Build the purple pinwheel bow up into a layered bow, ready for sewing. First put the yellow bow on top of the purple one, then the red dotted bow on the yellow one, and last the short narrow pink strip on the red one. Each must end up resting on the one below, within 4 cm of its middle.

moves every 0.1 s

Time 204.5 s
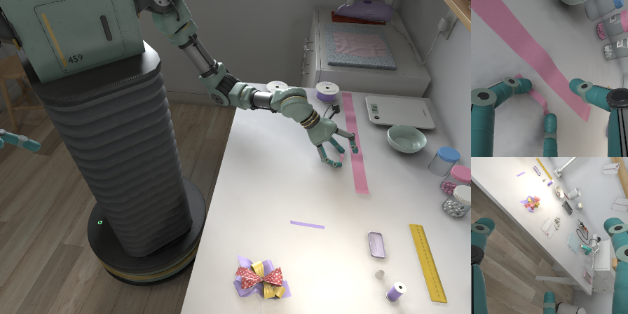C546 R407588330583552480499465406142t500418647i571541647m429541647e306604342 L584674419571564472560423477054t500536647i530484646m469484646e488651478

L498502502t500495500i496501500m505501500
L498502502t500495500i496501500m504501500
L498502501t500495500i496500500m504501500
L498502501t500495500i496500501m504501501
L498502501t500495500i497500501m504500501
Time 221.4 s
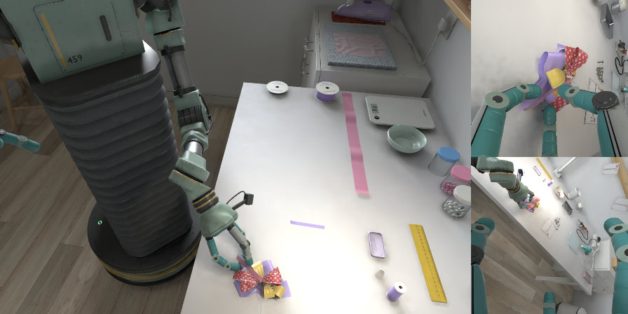C546 R407588330583552480499465406142t500418647i571541647m429541647e306604342 L503673331553562442549422462026t500521647i518489647m482490646e466651434

hold
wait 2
Li498502500m503501500
hold
hold
Li497501500m503502500
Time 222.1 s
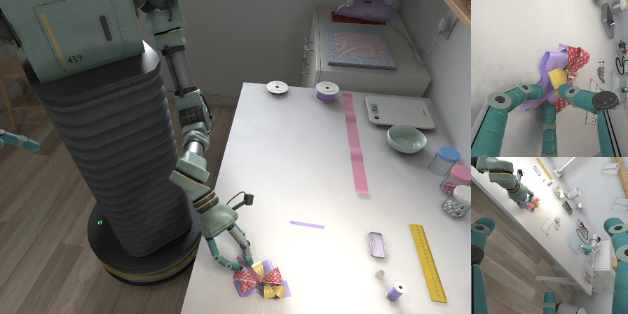C546 R407588330583552480499465406142t500418647i571541647m429541647e306604342 L503674331553562442549422462023t500521647i516491647m484491646e467651435

Li497501500
Lm502502500
Li497502500m503502500
Li497502500
Li497502500m503501500
Li496502499m504502499
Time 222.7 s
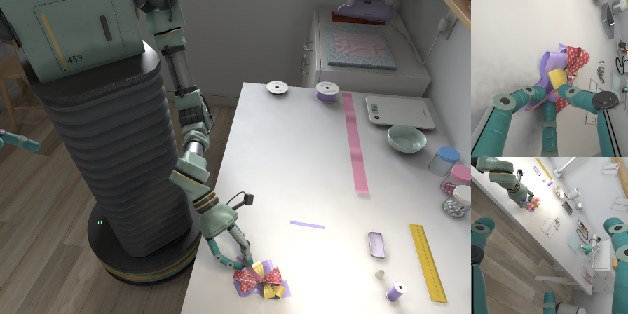C546 R407588330583552480499465406142t500418647i571541647m429541647e306604342 L503674331553562442549422462017t500521647i512493647m488493647e467651435

Li496502499m504502499
Li496502499m504502499
Li496503499m504502499
Li496503498m504502498
Li496502498m504502498
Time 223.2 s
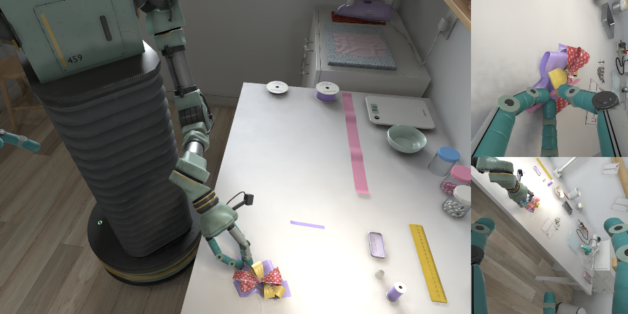C546 R407588330583552480499465406142t500418647i571541647m429541647e306604342 L503674331553562442549422462010t500521647i508496646m492496646e467651435

hold
hold
hold
hold
hold
